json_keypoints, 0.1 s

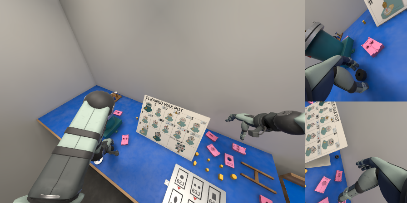R 443 -366 1076, -1 -1 -100, 99 16 -1, 81, tips 13 -10 103, 18 89 104, 3 90 105, -11 90 102. L 401 300 826, -1 0 -100, -96 -27 1, 48, tips 12 -9 105, 20 -70 105, 5 -70 105, -9 -34 56. Base. Camera 137 5 1502, 74 6 -67, 8 -100 0
{"right": {"points": [443.7, -364.2, 1195.9, 393.4, -374.2, 1076.3, 492.6, -357.6, 1075.5], "thumb": [12.5, -10.4, 103.3], "index": [17.8, 89.0, 104.3], "middle": [3.3, 89.6, 105.3], "ring": [-10.5, 89.9, 102.2]}, "left": {"points": [401.2, 299.7, 945.6, 367.7, 290.5, 825.8, 433.3, 309.0, 825.4], "thumb": [12.4, -9.1, 104.6], "index": [19.7, -69.8, 105.1], "middle": [5.1, -69.8, 104.9], "ring": [-8.7, -33.5, 55.7]}, "base": [0.0, 0.0, 0.000]}

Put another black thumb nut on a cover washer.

{"right": {"points": [443.6, -364.2, 1195.9, 393.3, -374.3, 1076.3, 492.6, -357.8, 1075.5]}, "left": {"points": [401.0, 299.6, 939.3, 367.6, 290.5, 819.4, 433.3, 309.0, 819.1], "thumb": [12.6, -8.8, 104.6], "index": [19.7, -69.8, 105.6], "middle": [5.1, -69.6, 105.0], "ring": [-8.7, -33.3, 55.2]}, "base": [0.0, 0.2, 0.000]}
